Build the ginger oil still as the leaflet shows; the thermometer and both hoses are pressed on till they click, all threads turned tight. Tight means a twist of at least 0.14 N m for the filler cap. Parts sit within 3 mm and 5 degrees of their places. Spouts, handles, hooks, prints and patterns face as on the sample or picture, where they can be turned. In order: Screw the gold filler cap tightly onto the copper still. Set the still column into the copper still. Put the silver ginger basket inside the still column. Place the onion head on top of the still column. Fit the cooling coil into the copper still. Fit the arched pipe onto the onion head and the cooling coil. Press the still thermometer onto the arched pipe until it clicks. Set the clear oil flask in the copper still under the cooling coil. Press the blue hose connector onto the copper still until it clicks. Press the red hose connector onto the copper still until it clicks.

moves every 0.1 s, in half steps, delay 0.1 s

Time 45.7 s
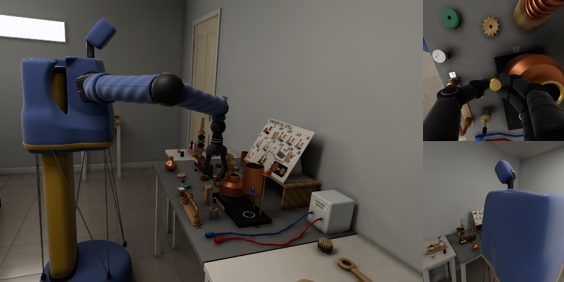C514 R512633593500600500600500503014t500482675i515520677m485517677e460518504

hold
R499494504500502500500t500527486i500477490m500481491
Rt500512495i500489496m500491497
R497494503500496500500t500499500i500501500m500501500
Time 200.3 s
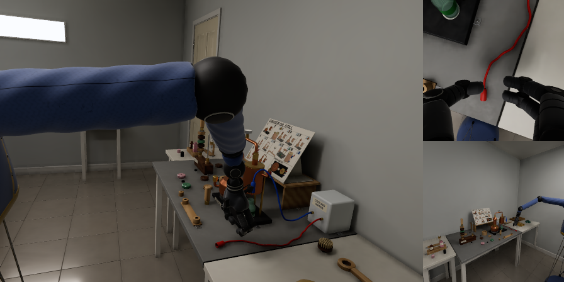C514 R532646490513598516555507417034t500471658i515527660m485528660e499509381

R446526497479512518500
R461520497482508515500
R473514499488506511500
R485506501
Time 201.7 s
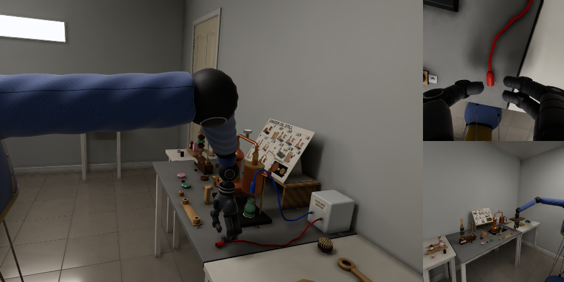C514 R521653489500600500549500413034t500471658i515527660m485528660e497515396

R492544506
R495542503501496498500
R497534501
R497526501
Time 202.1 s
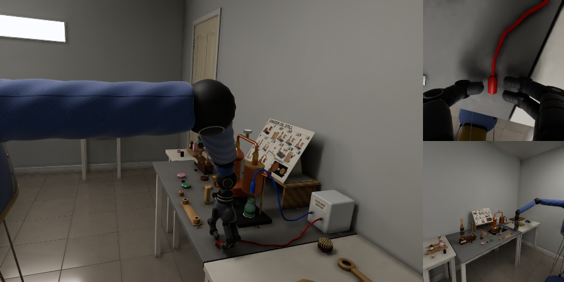C514 R520664490500600500556500417034t500471658i515527660m485528660e496521399

R498514499
Ri500501501m500500501
Rt500506501i500496501m500496501
Rt500505501
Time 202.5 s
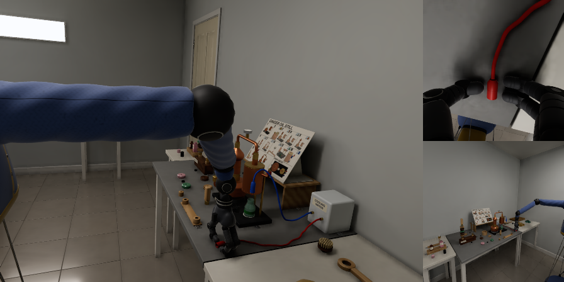C514 R520667490501600500556500417033t500471658i515526659m485527659e496523400

Ri500496501
Rt500503500i500496501m500496501
Ri500496501m500496501
Ri500496501m500496501
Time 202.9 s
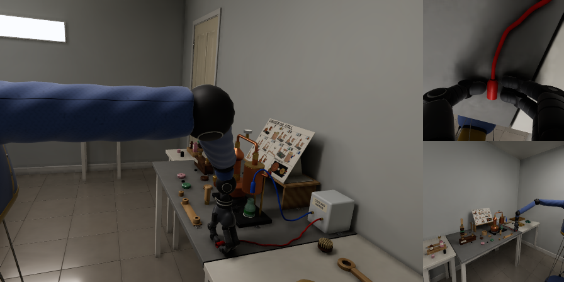C514 R520667490501600500556500417024t500476658i515522659m485523659e496523400

Rt500503501i500496501m500496501
Ri500496501m500496501
Rt500499501i500496501m500496501
R496504501t500503498i500497499m500497499
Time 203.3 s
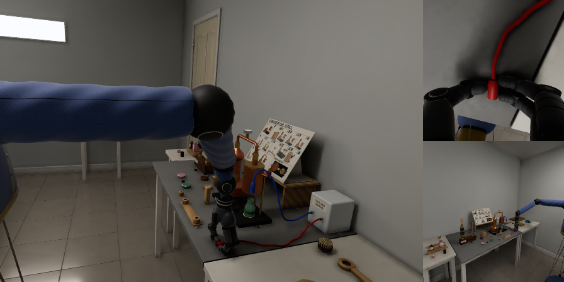C514 R520667490501600500556500417017t500479659i515518660m485519660e496523400

Rt500514492i500489494m500490494
Rt500523485i500482489m500483490
R496492501t500525484i500481489m500481489
R496474499t500524485i500480489m500480490
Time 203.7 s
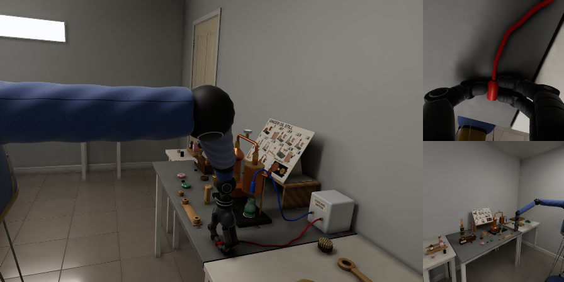C514 R520667490501600500556500417012t500481657i515515658m485516658e496523400

R498456499t500523486i500481490m500481491
R497448501t500520487i500483492m500484493
R497458501t500518489i500486494m500488495
R497478501
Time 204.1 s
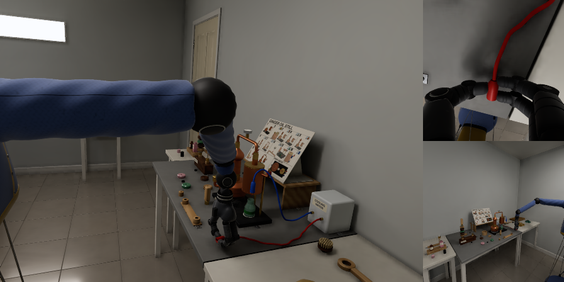C514 R520660490501600500556500417011t500481658i515515658m485515658e497518398

hold
hold
hold
R501486503505498497500
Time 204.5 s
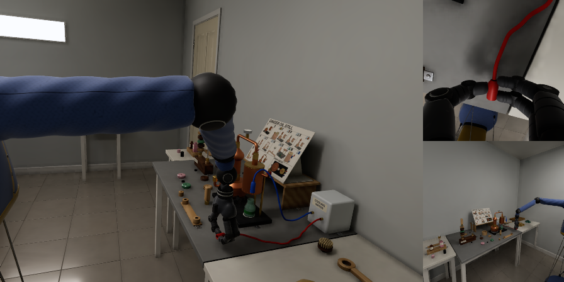C514 R520658490501600500556500417012t500481658i515515659m485515658e497517398

R506474506510494495500
R516462510515490492500
R520456511520488490500
R525448515525486487500t500519487i500485493m500486494
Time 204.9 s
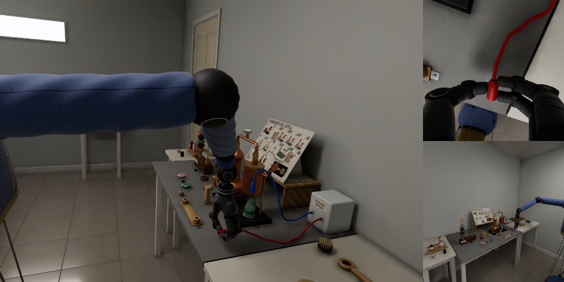C514 R522654491503600507560503420012t500481658i515515659m485515658e498514392

R527442515528484486500
R528440516530482487500t500522485i500483491m500484492
R528440516530482487500t500524483i500481490m500482491e507488424
R528442516530482487500t500525481i500480489m500481490
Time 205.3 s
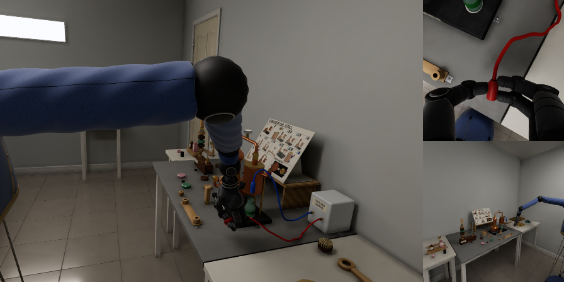C514 R528642495511596527569512429011t500481658i515515659m485515658e500509377

R530442517530484487500t500527481i500478489m500480490
R533440515530484485500
R535440514530482485500
R537440515530482487500
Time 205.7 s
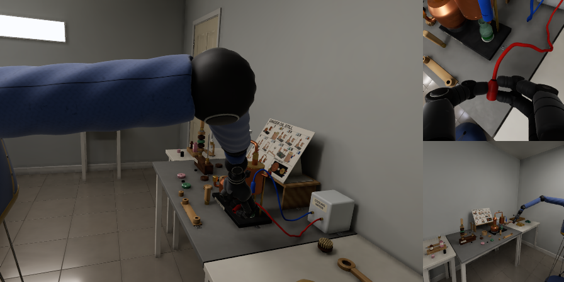C514 R535630499515587547579518442011t500481658i515514659m485515658e500507362

R540440513530482487500
R542442514530482485500
R542442514530484485500
R544442515530484487500
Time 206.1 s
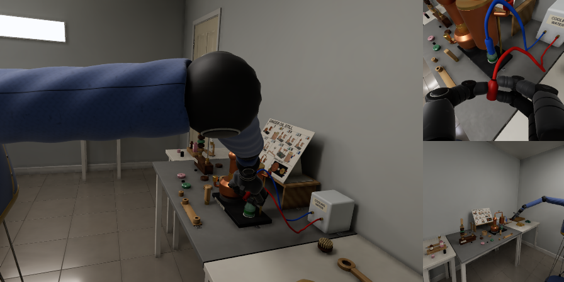C514 R544617502515573566588520457011t500481658i515514659m485515658e500510349

R544440515530482487500e500532468
R544442515532482486500e501536477
R544442515532484486500e502542482
R542444514530484487500e503548491
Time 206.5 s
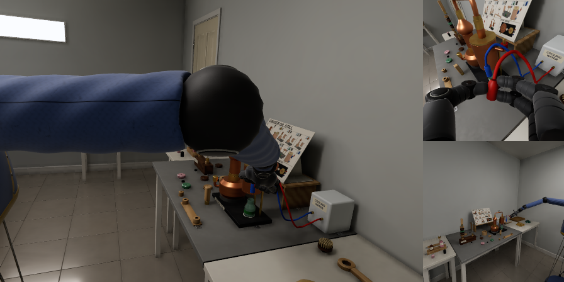C514 R554604506512556582595519473011t500481658i515514659m485515658e500515342

R541446516530482485500e504548501
R535454522530482485500e505546516
R530460529530484487500e506546532
R525470534530484487500e509556543
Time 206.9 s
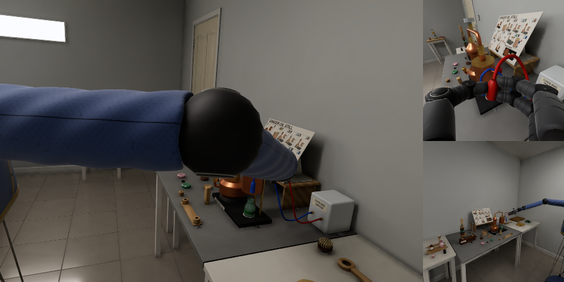C514 R563593510505536593599513489011t500481658i515515659m485515658e501522342

R521478537530484485500e507564553
R513486542530484485500e503576566
R510492546530484487500e500586580
R507498549529484489500e497592592
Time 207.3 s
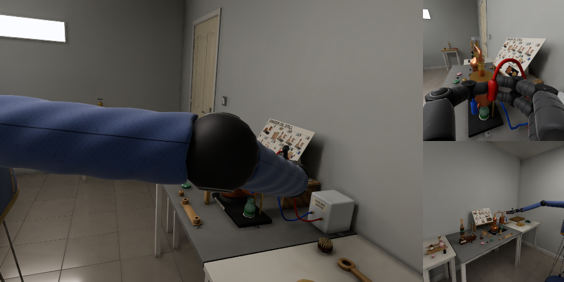C514 R568587518496516599600504504011t500481659i515515659m485515658e502532352

R504506552525486489500e492592601
R499504554518492491500t500527479m500481491e488568597
R490512554510496495500e486558586
R489512547507500498500e486546573
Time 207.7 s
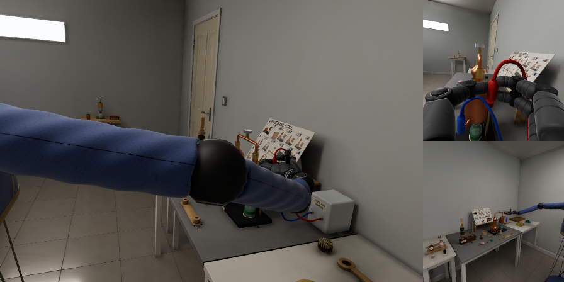C514 R570588528486501599599495514011t500481658i515515659m485515658e501546370

R492508535e488530561
R493504521
R495500509
hold
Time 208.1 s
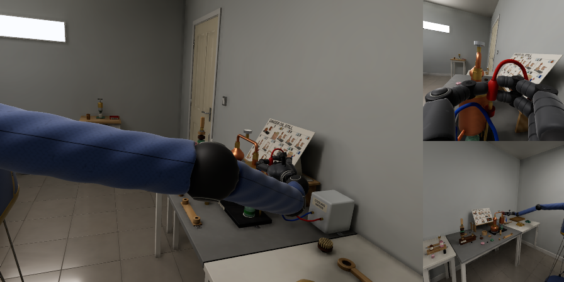C514 R569590536486498599599494514011t500481659i515515659m485515659e499549381

R497496501
hold
hold
R496506505501500498500
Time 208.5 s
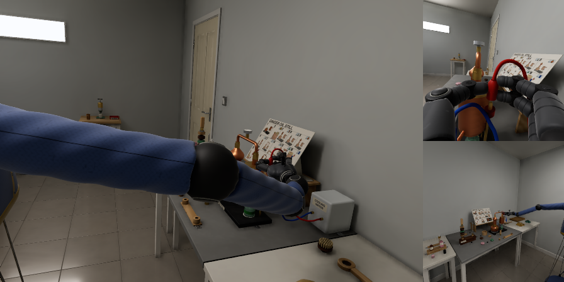C514 R569590536486498599599494514011t500481659i515515659m485515659e499550381

R496514507499498496500
R496514505
R497508501501500498500e492522523
R496506501e492520525
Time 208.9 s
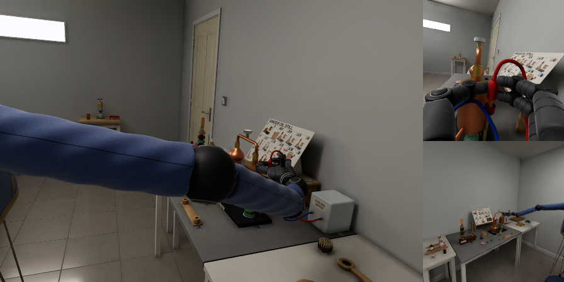C514 R569593537485498599599492515011t500481659i515515659m485515659e498552383

R495506503e492520525
R495504503t500527481i500477487m500478488
R496506501
hold
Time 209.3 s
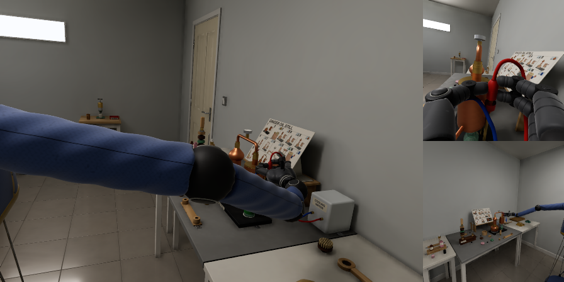C514 R569595537485498599599492515011t500481659i515514659m485515659e498553386

hold
hold
R496506501
R496510501
R496514501
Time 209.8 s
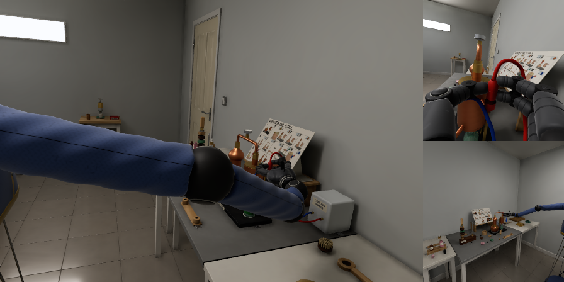C514 R569596537485498599599492515010t500481659i515514659m485514658e498553386

R497516503
R497520503
R495524503
R495526503
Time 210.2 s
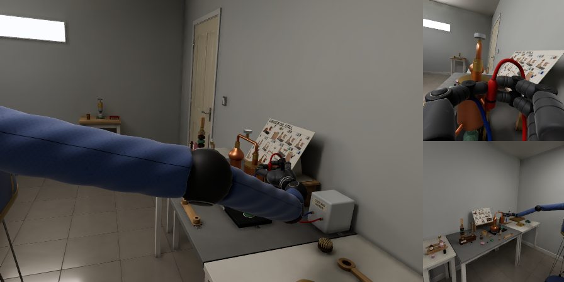C514 R569596536485498599599492515010t500481659i515514659m485513658e497555387

R495524503
R495526503
R497528503
hold
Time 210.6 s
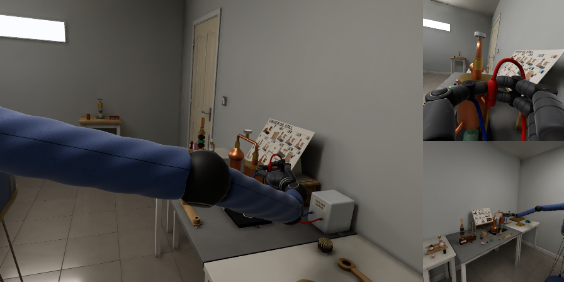C514 R569597536485498599599492515010t500481659i515514659m485514658e497556388

hold
R495516503
R495506503
R495500503
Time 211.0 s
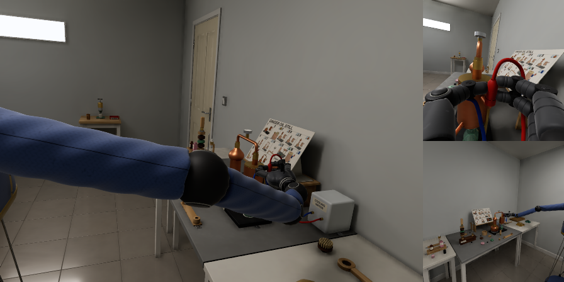C514 R569597536485498599599492514010t500481659i515514659m485514658e497556388

R495496503
R495494503
R495492503
hold
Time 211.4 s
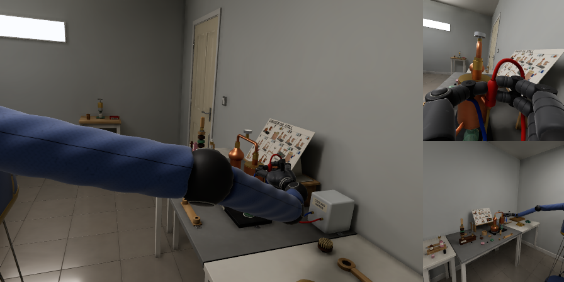C514 R569597536485498599599492515010t500481659i515513659m485514658e497554386

hold
hold
R495494503500500500500t500526482i500480489m500481490
R496496501t500516490i500490495m500490496
R497494489t500498498i500508500m500508501
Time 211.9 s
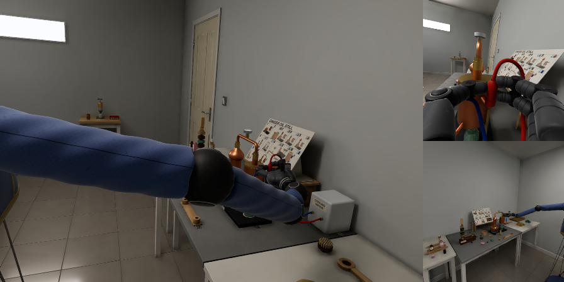C514 R569597536485498599599493515010t500481659i515514659m485514658e498554386

R501492473t500491500i500513501m500513501
R505488449498500499500t500490500i500513501m500513501
R506484432494500498500t500497500i500504501m500504501
R508470433484500497500t500494500i500507500m500507500
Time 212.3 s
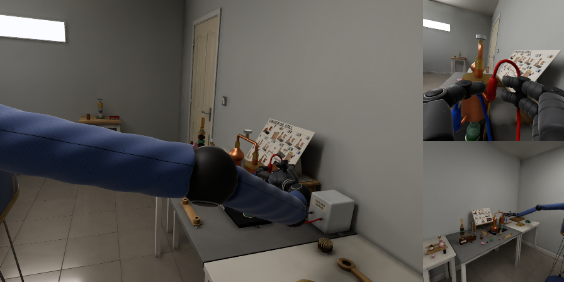C514 R570596529486499599599493514031t500472659i515526660m485526660e499552380

R505460442474502496500t500490503i500513507m500513507
R502454456470502494500t500486509i500514509m500514509
R499460466470500496500
R499470477473500497500i500504503
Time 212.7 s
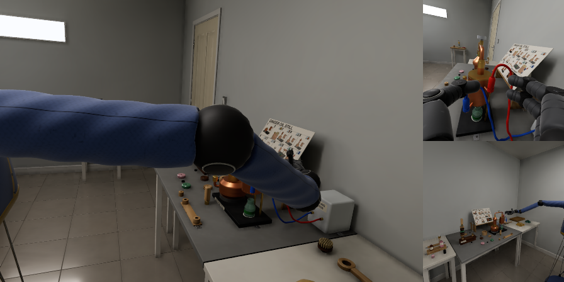C514 R571589517488516598599492514055t500461665i515538668m485538667e502529367

R501478485482500496500
R498488493491500497500
R499492497494500498500
hold
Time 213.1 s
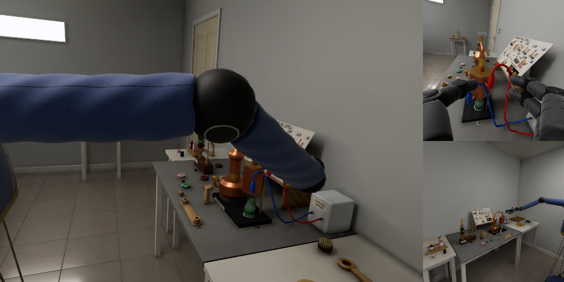C514 R572586513489527596599492514059t500458668i515541669m485540669e501515365

hold
hold
hold
hold
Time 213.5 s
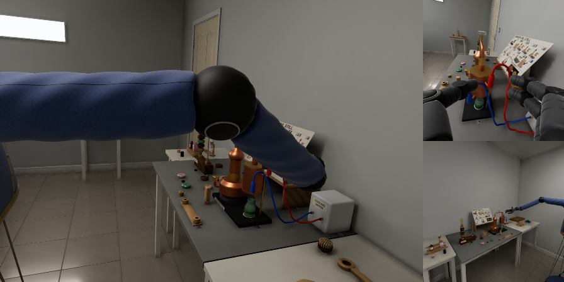C514 R572585513488528595599492514059t500459668i515541669m485540669e501513365

hold
hold
hold
hold
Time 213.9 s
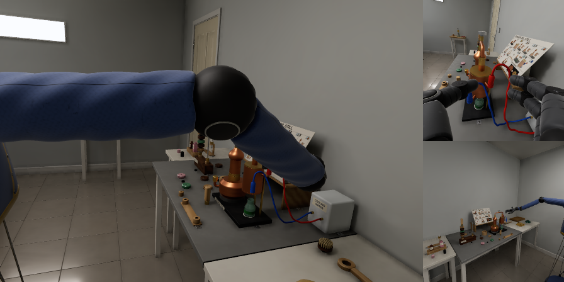C514 R572585513488528595599492514059t500459668i515541669m485540669e501513365

done
